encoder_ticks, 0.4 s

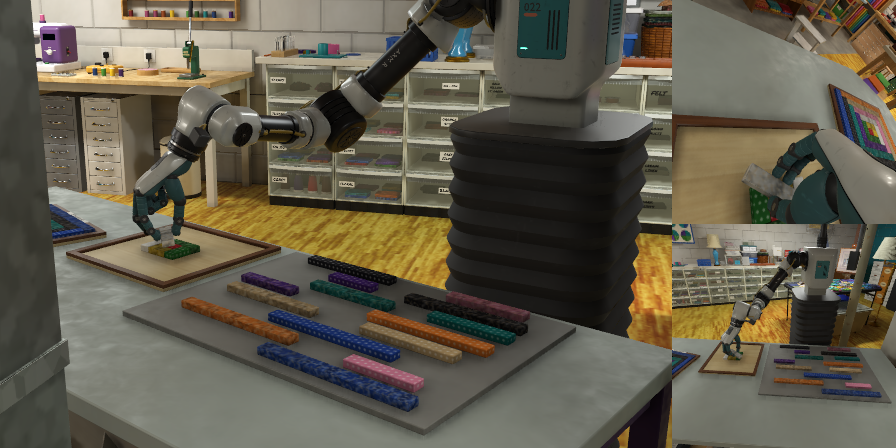R joints 14 41 86 20 -79 45, 459 -537 896, -9 10 -99, 67 -73 -14, 18, tips 15 30 125, 24 63 126, 6 63 125, -10 42 57, -22 42 52. Torso joints 399. Base. Camera 1550 461 1316, -83 -49 -27, -51 86 0
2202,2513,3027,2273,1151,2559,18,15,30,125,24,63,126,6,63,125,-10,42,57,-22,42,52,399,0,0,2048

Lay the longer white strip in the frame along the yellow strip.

2201,2515,3027,2276,1153,2559,3,16,37,123,23,59,125,6,61,124,-10,42,57,-21,41,53,399,-22,-22,2076
